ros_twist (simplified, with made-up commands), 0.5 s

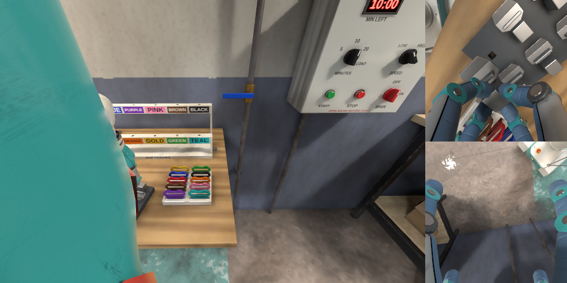R 536 -218 520, 0 0 -100, 0 100 0, 126, tips 0 -73 123, 72 0 123, 0 72 123, -72 0 123. L 101 442 109, 0 1 -100, -69 72 1, 13, tips 0 13 122, 14 0 122, 0 -13 123, -14 0 122. Base. Head 55 35. Camera 126 72 455, 47 67 -57, 82 -57 0

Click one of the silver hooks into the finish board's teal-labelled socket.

right_twist: {linear: {x: 0.000, y: 0.000, z: 0.000}, angular: {x: 0.00, y: 0.00, z: 0.00}}
right_gripper: {position: 0.126}
right_thumb: {thumb_x: 0.000, thumb_y: 0.000, thumb_z: 0.000}
right_index: {index_x: 0.000, index_y: 0.000, index_z: 0.000}
right_middle: {middle_x: 0.000, middle_y: 0.000, middle_z: 0.000}
right_ring: {ring_x: 0.000, ring_y: 0.000, ring_z: 0.000}
left_twist: {linear: {x: 0.204, y: 0.059, z: 0.071}, angular: {x: 0.00, y: 0.00, z: 0.16}}
left_gripper: {position: 0.000}
left_thumb: {thumb_x: 0.000, thumb_y: 0.000, thumb_z: 0.000}
left_index: {index_x: 0.000, index_y: 0.000, index_z: 0.000}
left_middle: {middle_x: 0.000, middle_y: 0.000, middle_z: 0.000}
left_ring: {ring_x: 0.000, ring_y: 0.000, ring_z: 0.000}
cmd_vel: {linear: {x: 0.000, y: 0.000}, angular: {z: 0.000}}
head: {pan: 0.00, tilt: 0.00}
